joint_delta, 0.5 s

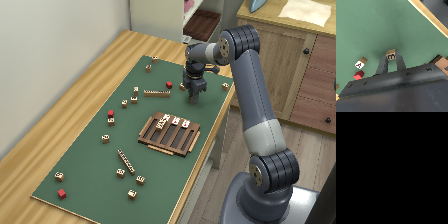R joints 50 52 71 0 57 85, 402 -410 39, 0 0 -100, -71 70 0, 23. Torso joints 528. Base. Camera 141 713 1079, 22 -68 -70, -95 -32 1

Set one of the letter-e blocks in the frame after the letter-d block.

R490461503500537491487 B500500500
